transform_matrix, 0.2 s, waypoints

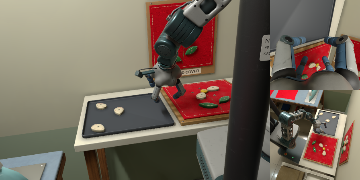R 437 260 76, 58 4 -81, 68 -57 46, 84, tips 0 -52 158, 51 0 157, 0 51 158, -51 0 157. Camera -361 307 409, 92 8 -38, 5 -100 -8
matrix: 0.440 0.684 0.582 0.437 0.824 -0.566 0.042 0.260 0.358 0.461 -0.812 0.076; gripper: 0.084; thumb: 0.000 -0.052 0.158; index: 0.051 0.000 0.157; middle: 0.000 0.051 0.158; ring: -0.051 0.000 0.157

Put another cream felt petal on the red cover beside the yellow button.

matrix: 0.382 0.731 0.566 0.417 0.846 -0.523 0.105 0.308 0.373 0.438 -0.818 0.075; index: 0.052 0.000 0.158; middle: 0.000 0.052 0.158
